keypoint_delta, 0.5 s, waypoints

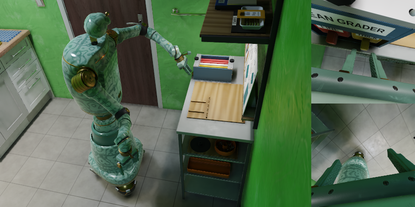R -269 1259 943, 0 100 0, -65 0 -76, 110. L 142 1218 1749, 53 84 -15, -28 0 -96, 32. Base. Camera 1255, -6 65 76, 100 10 0

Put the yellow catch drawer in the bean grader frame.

R500500500 L408457527501501501501501501 B500500500
